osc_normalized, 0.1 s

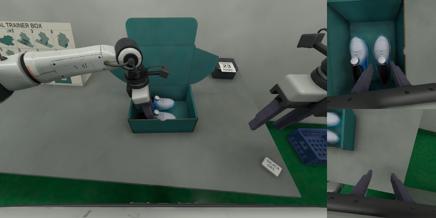R 334 -290 176, 9 0 -100, 0 -100 0, 60. L 457 52 63, 2 -14 -99, -99 -12 0, 54. Base. Head 0 52. Camera 146 0 485, 62 0 -78, 0 -100 0

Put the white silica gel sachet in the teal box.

[-0.024, -0.037, -0.031, 0.000, 0.014, -0.097, -0.07, 0.000, 0.006, 0.106, 0.000, 0.000, 0.000, 0.15, 0.000, 0.000, 0.000, 0.000, 0.000]
